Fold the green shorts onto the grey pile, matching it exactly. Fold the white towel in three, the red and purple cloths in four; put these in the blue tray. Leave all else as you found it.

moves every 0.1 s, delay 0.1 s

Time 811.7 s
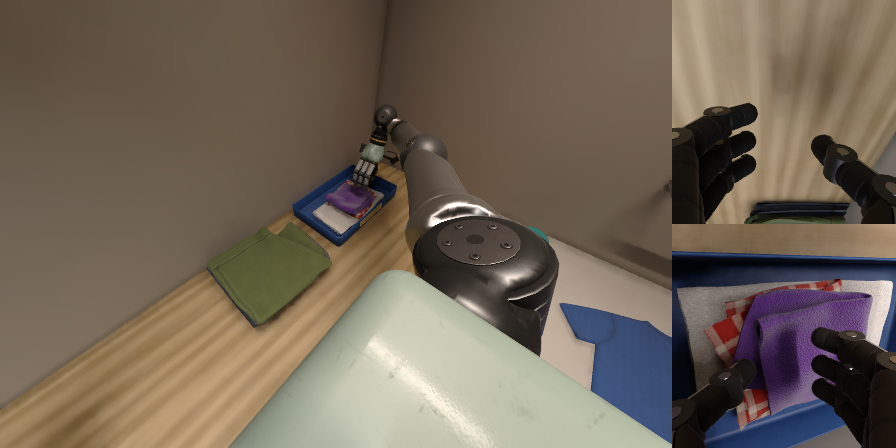C548 R526632426475592471445461426039t500471645i523528646m500527646r477527647e547568363 L371620235513597520425496567043t500531645i523471647m500470646r477471646e380544150 E452548

R494504506498502506500i500499500m500499500r500498500
R494504506499502506500t500510498i500495499m500495499r500495499
R495504506499501506500t500501500i500500501m500501500r500499500
R495504506499501505500t500505499i500497500m500497500r500496500
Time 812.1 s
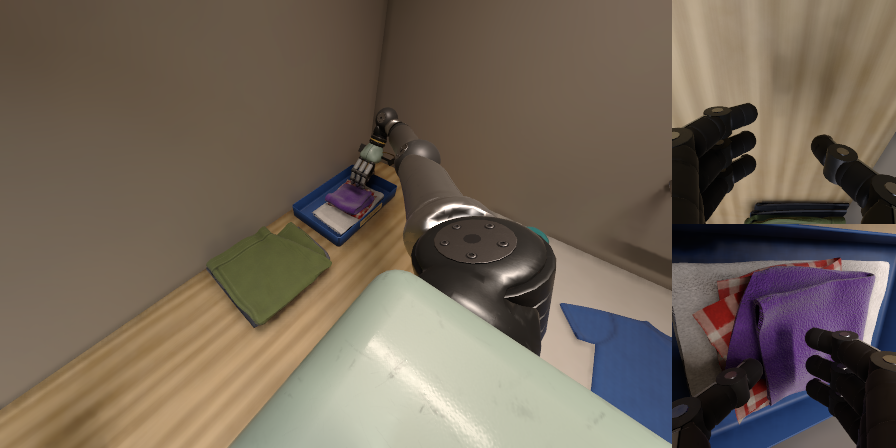C548 R524634429465588468447454429029t500477644i523524646m500523646r477523646e545570362 L371620235513597520425496567043t500531645i523471647m500470646r477471646e380544150 E452548

R496502503499501503500t500497501i500500501m500500501r500501501
Rr500501500
hold
hold
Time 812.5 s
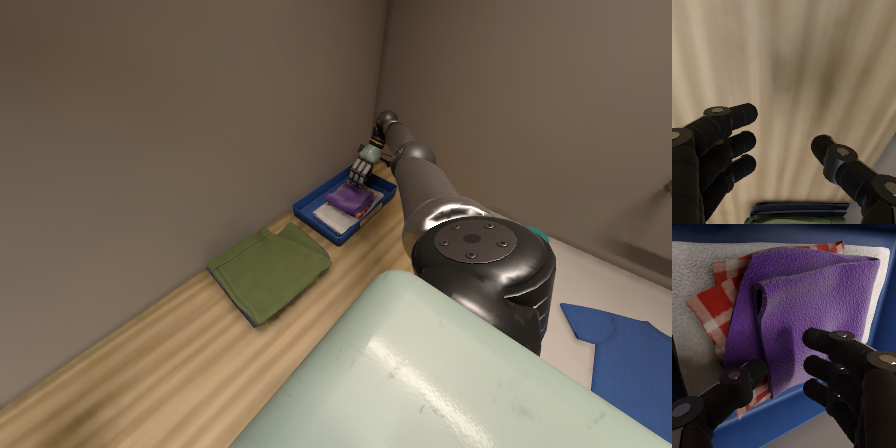C548 R522635431462586467449451430030t500476645i523523647m500523647r477523647e544570362 L371620235513597520425496567043t500531645i523471647m500470646r477471646e380544150 E452548

hold
R501499498
R501501498
R500504498
R500505497
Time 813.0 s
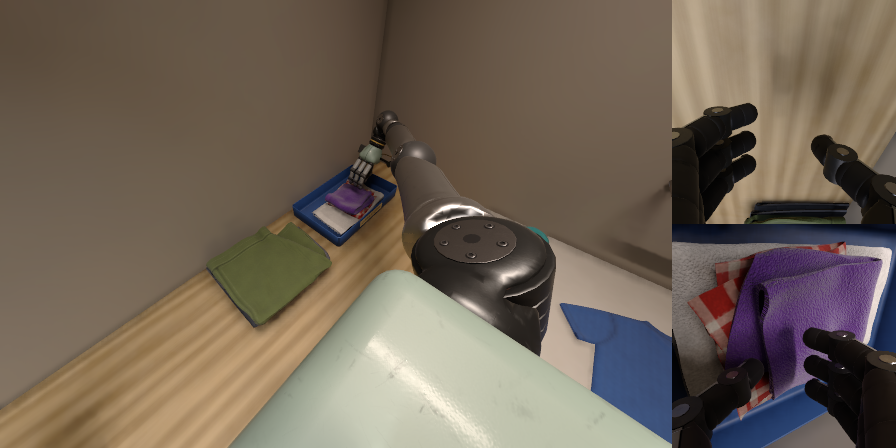C548 R522636431462587467449451430031t500475645i523523647m500523647r477523646e544571362 L371620235513597520425496567043t500531645i523471647m500470646r477471646e380544150 E452548

R500505497
R500504498
R500504498
R501504498
